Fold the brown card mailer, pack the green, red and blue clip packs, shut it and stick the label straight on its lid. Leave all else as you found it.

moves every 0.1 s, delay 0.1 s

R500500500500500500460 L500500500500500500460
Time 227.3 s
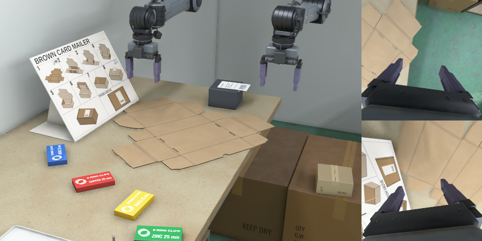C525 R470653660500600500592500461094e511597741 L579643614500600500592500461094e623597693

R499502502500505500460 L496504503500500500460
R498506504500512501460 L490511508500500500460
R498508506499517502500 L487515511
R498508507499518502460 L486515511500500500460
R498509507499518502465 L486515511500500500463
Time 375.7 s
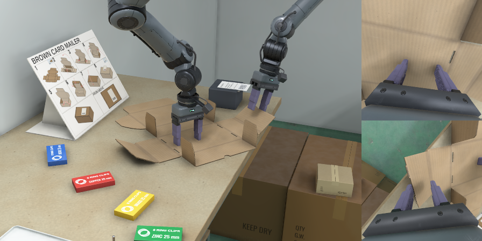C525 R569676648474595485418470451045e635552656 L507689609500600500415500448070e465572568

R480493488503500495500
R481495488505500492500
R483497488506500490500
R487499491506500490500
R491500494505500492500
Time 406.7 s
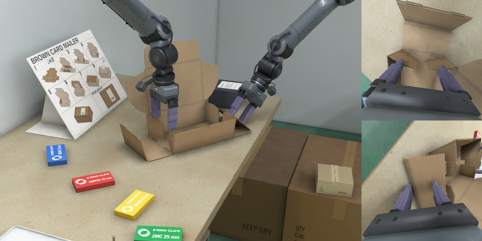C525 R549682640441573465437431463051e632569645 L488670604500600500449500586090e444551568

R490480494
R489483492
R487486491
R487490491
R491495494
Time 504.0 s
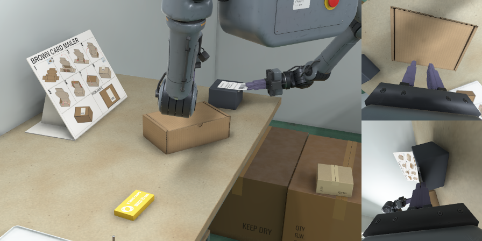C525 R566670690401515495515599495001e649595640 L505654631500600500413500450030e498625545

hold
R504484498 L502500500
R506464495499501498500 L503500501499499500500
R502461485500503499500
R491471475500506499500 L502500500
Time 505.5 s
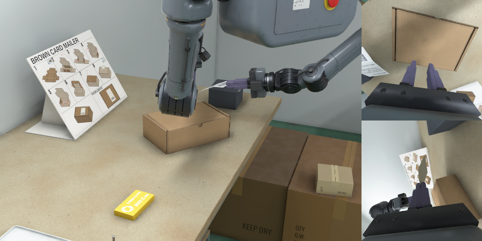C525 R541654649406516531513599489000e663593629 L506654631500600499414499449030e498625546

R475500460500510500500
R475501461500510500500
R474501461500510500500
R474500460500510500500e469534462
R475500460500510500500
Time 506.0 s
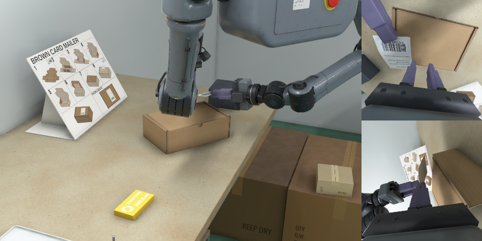C525 R526655628414516549511598487000e651613612 L506654631500600499414499449030e498625546

R477500464500510500500
R486500477500506500500
R496500493
R501500502
hold
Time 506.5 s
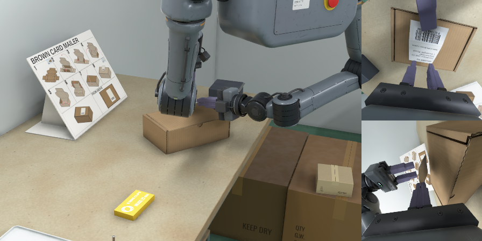C525 R516655613421516560509598485000e638624595 L506654631500600499414499449030e498625546

R499502499 L500502499
R499509501 L501510497
R500516502 L503518497
R500517501 L502522497
R500515499 L500522499
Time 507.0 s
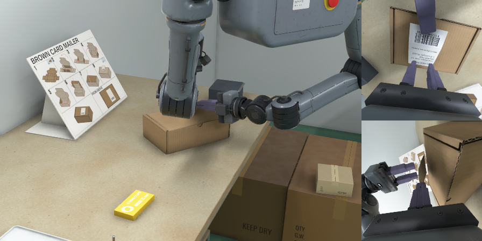C525 R516659613421516560509599485000e637624595 L507659630500600499414499449030e499626543

R501513498 L499520500
R501511498 L500517500
R501507499 L501514500
L500511500
L500506500
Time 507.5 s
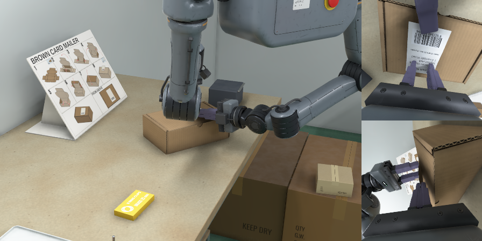C525 R517665613421516560509599485000e636625593 L507669630500600499414499449030e501627542

L500504500
L500504500500500500500
hold
R500500499500500500513
hold
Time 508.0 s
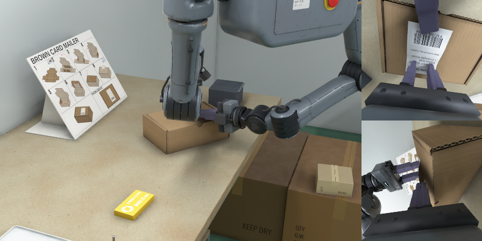C525 R517665613421516560509598485000e636625593 L507669630500600500414500449030e501627541

hold
hold
hold
hold
R501499500
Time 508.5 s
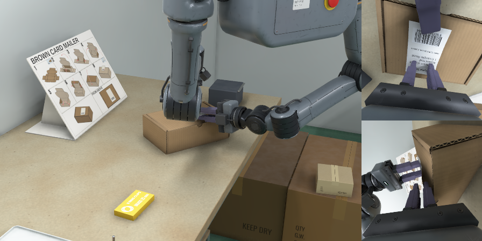C525 R517665613421516559509598485013e636625593 L506669630500600500414500449030e501627541

R506499493
R511500483
R516499474
R521496472e511496488 L500502499
R529493482e519492497 L501496497
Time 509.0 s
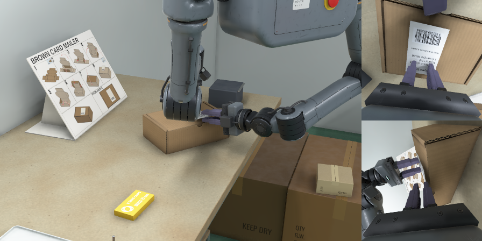C525 R522664604421516559509598485013e640624589 L506669630500600500414500449030e501627541

R536490495e527488505 L504491493
R539490500 L511491484
R539490501 L516498476
R538490499 L512508480
R536491500 L505514491
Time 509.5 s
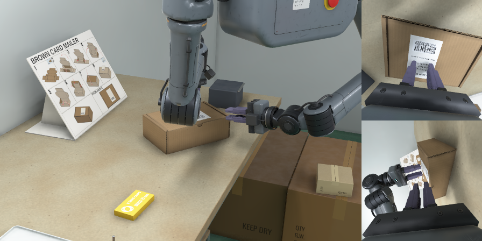C525 R542659600421516559509598485013e657615592 L511667622500600500414500449030e500628534

R522494502 L501509499
L500502500
L501497498
L503491494
L510491483
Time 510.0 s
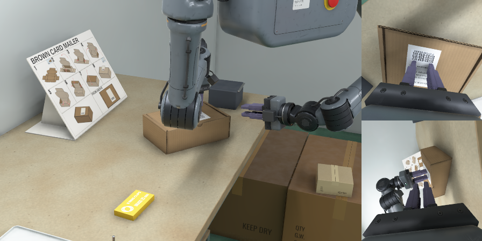C525 R550657600421516559509598485013e661612593 L512669620500600500414500449030e500629532

L516498474
L513508479
L505513492
L501510499
hold
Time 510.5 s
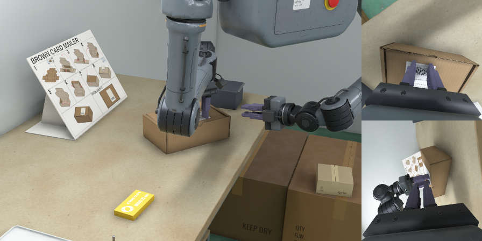C525 R550657600421516559509598485013e660612593 L517670612500600500414500449030e499629525

hold
R501500500500500500540 L496484497501500500530
R501500500500500500540 L491465492502500501500
R499500500500500500540 L483460484503500502500
R499500500500500500540 L477465477504500503500
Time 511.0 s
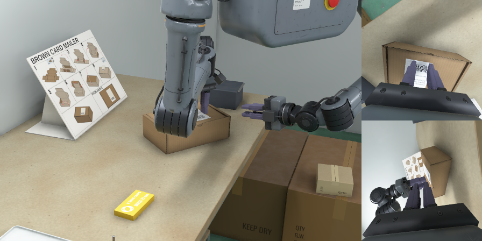C525 R550657601421516559509598485013e661612593 L515662610499600502414500449031e496629524

R500500499500500500540 L474468473505500504500
R500500499500500500530 L472469472505500504500
R500500500 L472470472505500503500
L475472475505500503500
L485483485503500502500
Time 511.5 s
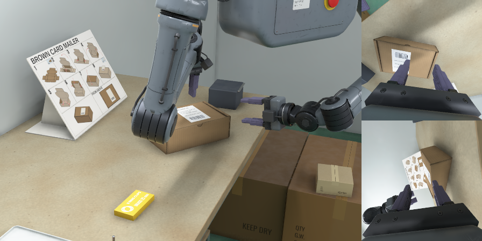C525 R550657600421516559509599485060e661612593 L501644596493599512414500449060e483626510

L495495495
hold
L500500501
hold
hold
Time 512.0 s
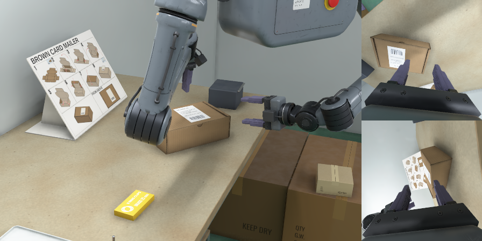C525 R550657600421516559509599485060e661612593 L497640592492599515414500449060e481625506

hold
hold
hold
hold
hold
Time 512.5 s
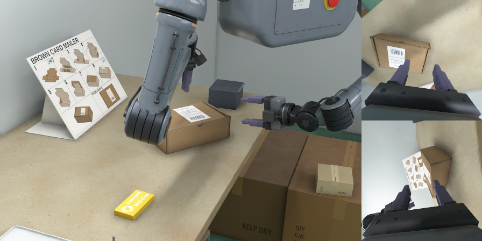C525 R550657600421516559509599485060e661612593 L497640592492599515414500449060e481625506

hold
hold
hold
hold
hold
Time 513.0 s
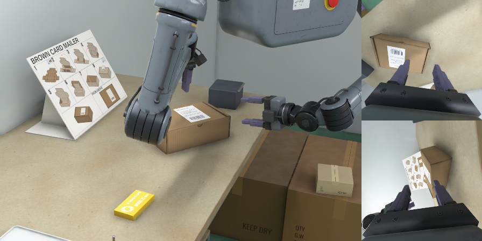C525 R550657600421516559509599485060e661612593 L497640592492599515414500449060e481625506

done
